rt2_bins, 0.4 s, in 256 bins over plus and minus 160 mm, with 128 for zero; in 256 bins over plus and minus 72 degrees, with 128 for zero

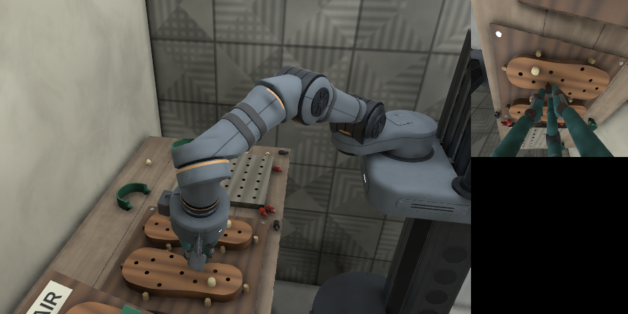R 513 396 61, 15 -28 -95, 59 80 -14, 19. Camera 340 926 648, 15 -83 -54, -98 -17 0

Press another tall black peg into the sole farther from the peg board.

0 128 129 126 128 128 128 227
